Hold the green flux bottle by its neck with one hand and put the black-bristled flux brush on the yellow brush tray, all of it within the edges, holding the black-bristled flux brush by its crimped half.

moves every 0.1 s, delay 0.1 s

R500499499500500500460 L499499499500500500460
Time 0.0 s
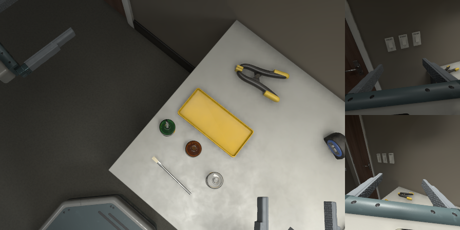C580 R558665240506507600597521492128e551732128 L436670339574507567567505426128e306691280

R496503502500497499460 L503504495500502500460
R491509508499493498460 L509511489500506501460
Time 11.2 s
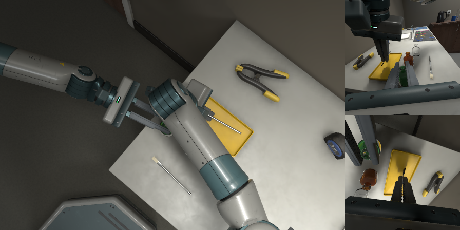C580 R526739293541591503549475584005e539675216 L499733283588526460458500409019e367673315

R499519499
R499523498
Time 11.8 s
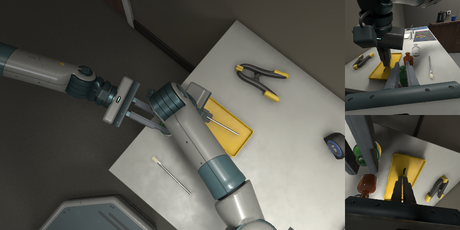C580 R525746293540591503549476584005e538678216 L499733283588526460458500409019e367673315

hold
hold
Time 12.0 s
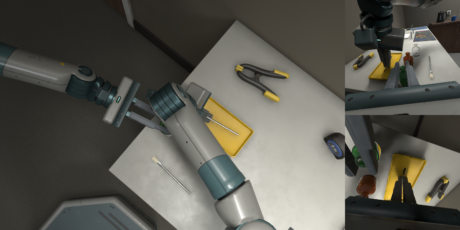C580 R525746293540591503549476584005e538679216 L499733283588526460458500409019e367673315

hold
R500499498500500500511
hold
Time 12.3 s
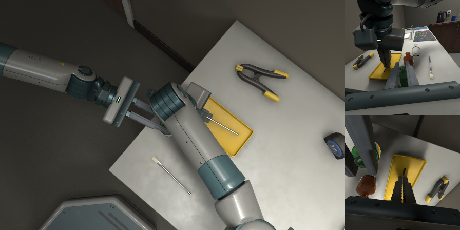C580 R525746293540591503549476584005e538679216 L499733283588526460458500409019e367673315

hold
hold
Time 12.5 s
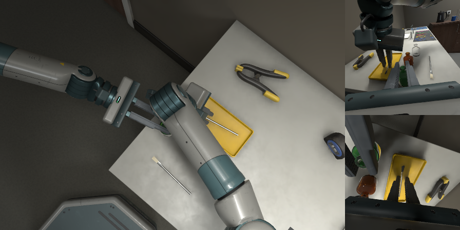C580 R525746293540591503549476584016e538679216 L499733283588526460458500409019e367673315

R500497499 L500499498500500500531
R500493499
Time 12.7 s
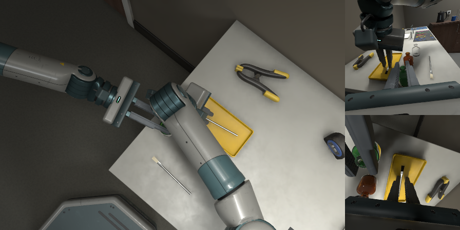C580 R525747293540591503549476584016e538679216 L499733283588526460458500409020e367673315

R499483499500500500514 L497498500
R497469499 L492496502
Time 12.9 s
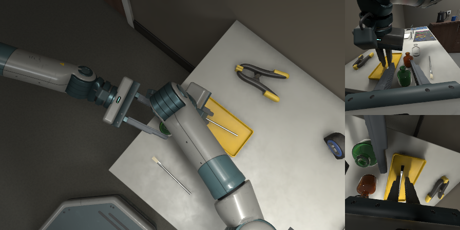C580 R525746293540591503549476584029e538679216 L499733283588526460458500409050e367673315

R494457498500500500520 L483490507e489486500
R491448498e500459506 L471482512e479476499
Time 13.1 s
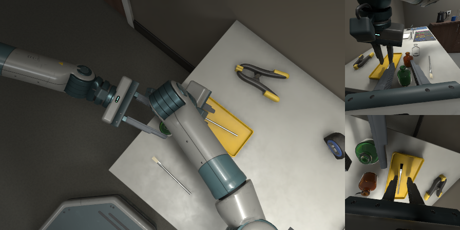C580 R525741293540591503549476584044e538677216 L498733284588526460458500409050e366672315

R489447498e498448508 L463473517
R489449498e498446507 L458465518
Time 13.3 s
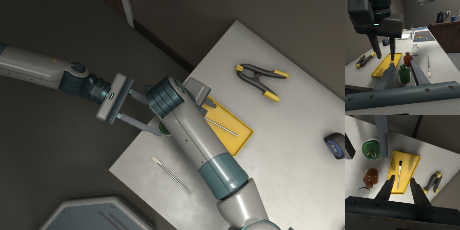C580 R524734293540591503549476584050e539672216 L494730286588526460458500409050e363670315

R491457497e496453505 L460461517e475474496
R493467497e496463503 L467461514e468468492
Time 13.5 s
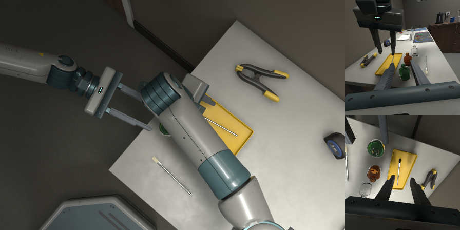C580 R522726293541591503549476584050e539663217 L487725289588526460458500409050e357664314

R496478498e497474501 L477469509
L486480505
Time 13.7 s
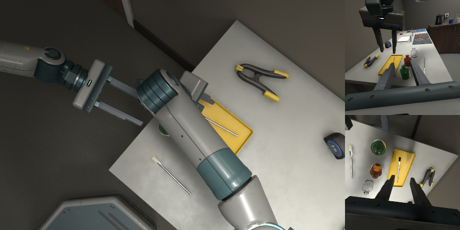C580 R521721292541591503549476584050e538657218 L482719291588526460458500409050e351659313

hold
R500497499
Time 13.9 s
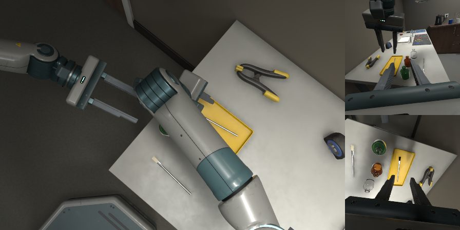C580 R520719292540591503549476584050e538653218 L480716292588526460458500409050e348656312

hold
hold
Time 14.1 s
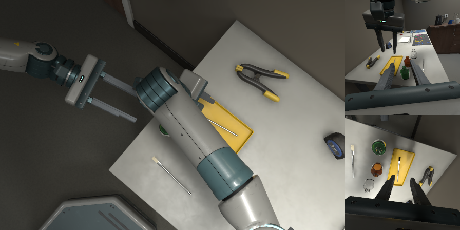C580 R520719292540591503549476584050e538653218 L480716293588526460458500409050e347655312

hold
hold
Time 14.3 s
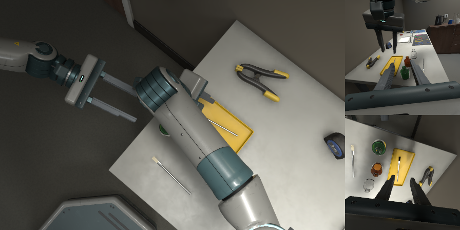C580 R520719292540591503549476584050e538653218 L480716293588526460458500409050e347655312

hold
hold
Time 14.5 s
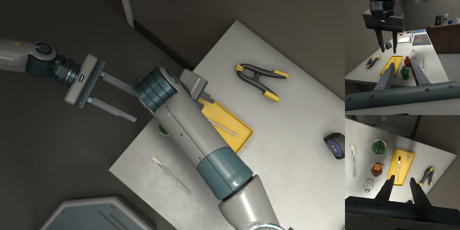C580 R520719292540591503549476584050e538653218 L480716293588526460458500409050e347655312

hold
hold
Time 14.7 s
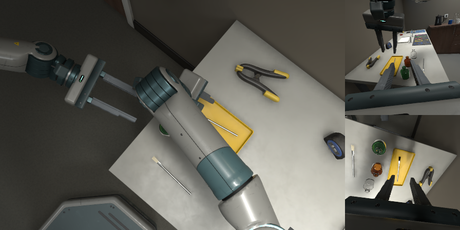C580 R520719292540591503549476584050e538653218 L480716293588526460458500409050e347655312

done
